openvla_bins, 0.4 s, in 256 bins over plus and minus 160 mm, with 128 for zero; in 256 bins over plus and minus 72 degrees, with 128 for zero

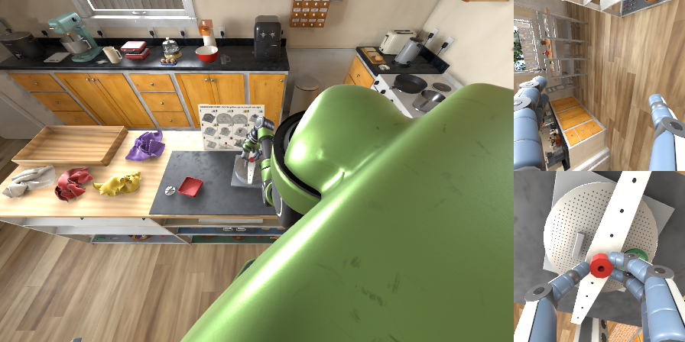R -31 -71 990, 0 56 83, 93 -30 21, 22, tips 0 -20 145, 12 20 146, -12 19 147. L -545 516 442, -82 25 52, 57 51 65, 126, tips 0 75 145, 12 -74 147, -12 -74 147. Base. Head -54 56. Camera 922, 0 -56 -83

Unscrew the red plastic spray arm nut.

129 127 129 128 166 183 63 128 125 128 128 133 128 128 133 128 128 128 128 128 128 128 255 128 128 128 128 128 128 128 128 128 128 128 128 128 128
